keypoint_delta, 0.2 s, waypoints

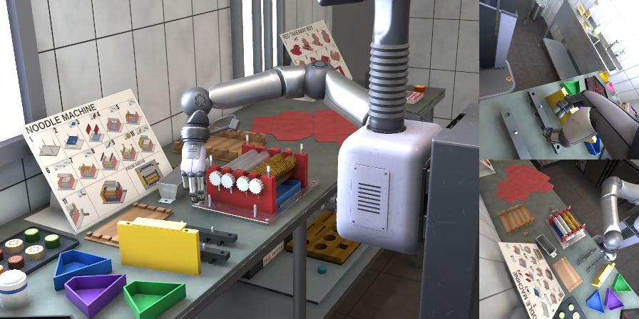R -104 571 1326, 4 98 18, -16 18 -97, 27, tips 13 20 104, 20 60 105, 6 60 105, -8 33 55. Base. Camera 714, -1 35 94, 100 3 0

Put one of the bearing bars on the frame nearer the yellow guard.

R489530552507509475487499469t500499500i499500500m500500500r499501499 B500500500
